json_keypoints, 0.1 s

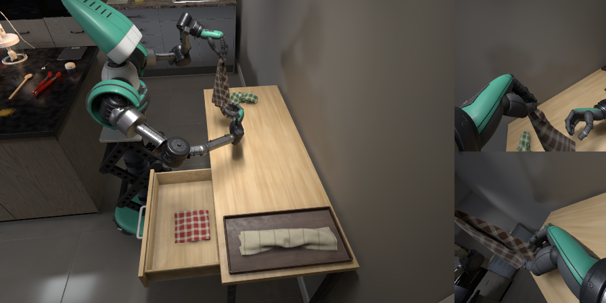R 501 15 1040, -53 85 1, 85 53 -1, 24, tips 15 27 124, 21 66 125, 4 66 125, -13 67 122, -27 69 109. L 486 76 1290, 38 -23 -89, -90 10 -42, 0, tips 15 -39 125, 21 -49 125, 5 -49 126, -13 -47 122, -28 -49 110. Base. Camera 354 -1139 1863, 9 71 -70, 99 -12 0
{"right": {"points": [564.2, -87.5, 1039.4, 482.6, 3.1, 1040.2, 519.9, 26.1, 1040.0], "thumb": [14.8, 27.4, 124.3], "index": [20.7, 66.3, 125.3], "middle": [3.8, 66.2, 125.4], "ring": [-12.7, 67.2, 121.8], "little": [-27.4, 69.4, 109.5]}, "left": {"points": [439.5, 104.6, 1397.2, 476.5, 77.5, 1285.9, 494.6, 75.5, 1294.2], "thumb": [14.9, -38.6, 124.9], "index": [21.2, -48.9, 125.1], "middle": [5.3, -48.7, 126.4], "ring": [-12.6, -46.9, 121.5], "little": [-27.6, -49.2, 109.6]}, "base": [0.0, 0.0, 0.000]}

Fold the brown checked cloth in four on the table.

{"right": {"points": [560.3, -81.9, 1040.0, 478.5, 8.7, 1040.8, 516.1, 31.8, 1040.6], "thumb": [14.9, 27.1, 124.3], "index": [20.6, 66.5, 125.3], "middle": [3.8, 66.1, 125.4], "ring": [-12.7, 67.1, 121.8], "little": [-27.3, 69.2, 109.5]}, "left": {"points": [439.3, 104.5, 1397.4, 476.3, 77.4, 1286.0, 494.4, 75.3, 1294.4], "thumb": [18.6, -66.9, 112.5], "index": [19.2, -33.6, 118.5], "middle": [4.9, -40.1, 121.4], "ring": [-12.5, -47.0, 121.1], "little": [-27.5, -49.5, 109.6]}, "base": [-0.2, 0.0, 0.000]}
